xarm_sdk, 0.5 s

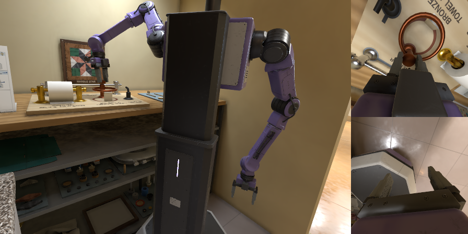R 199 -242 420, 0 0 -100, 0 -100 0, 94. L 59 614 974, 0 -17 -98, -100 4 0, 37. Base. Camera -738 -235 1082, 88 40 -27, 43 -90 7
right.set_servo_cartesian([198.8, -241.8, 420.1, 180.0, 0.0, 0.0])
right.set_gripper_position(850)
left.set_servo_cartesian([58.7, 614.0, 973.6, -179.9, -10.1, -92.5])
left.set_gripper_position(331)
base.move(0.0, 0.0, 0.0)

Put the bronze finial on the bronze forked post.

right.set_servo_cartesian([198.7, -241.7, 420.0, 180.0, 0.0, 0.0])
left.set_servo_cartesian([58.7, 614.2, 959.9, -179.9, -10.0, -92.6])
left.set_gripper_position(0)
